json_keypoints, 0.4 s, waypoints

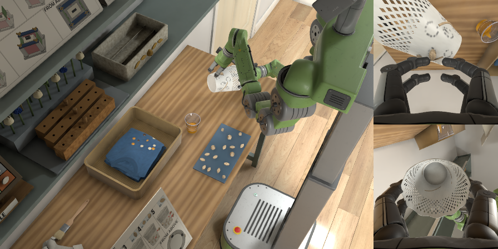R 437 -246 161, 57 81 14, -80 51 32, 112, tips 18 -65 147, 18 63 147, -18 63 147, -18 -63 147. L 504 -181 235, 33 -5 -94, 11 99 -1, 20, tips 18 18 131, 18 -18 131, -18 -18 130, -18 18 131. Base. Camera -22 1138 1606, 28 -55 -78, -87 -49 3
{"right": {"points": [369.2, -343.5, 144.7, 490.2, -279.5, 140.3, 383.9, -212.5, 182.3], "thumb": [18.4, -65.1, 147.0], "index": [18.4, 63.3, 147.2], "middle": [-18.4, 63.4, 147.2], "ring": [-18.4, -62.6, 147.2]}, "left": {"points": [464.0, -174.9, 347.6, 506.0, -160.6, 234.3, 501.7, -200.7, 234.8], "thumb": [18.3, 18.4, 130.5], "index": [18.4, -18.0, 130.8], "middle": [-18.4, -18.0, 130.4], "ring": [-18.4, 18.1, 130.9]}, "base": [0.0, 0.0, 0.000]}

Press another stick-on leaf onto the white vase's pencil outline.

{"right": {"points": [368.9, -343.6, 144.6, 483.8, -275.6, 143.1, 389.9, -216.6, 180.2], "thumb": [17.5, -39.7, 150.3], "index": [19.4, 18.6, 148.1], "middle": [-17.4, 20.8, 148.1], "ring": [-17.4, -25.4, 148.3]}, "left": {"points": [462.3, -175.9, 341.5, 504.3, -161.4, 228.3, 500.0, -201.8, 228.8], "thumb": [18.3, 18.8, 130.2], "index": [18.4, -18.4, 130.3], "middle": [-18.4, -18.1, 130.3], "ring": [-18.4, 18.4, 131.1]}, "base": [-0.1, 0.0, 0.000]}
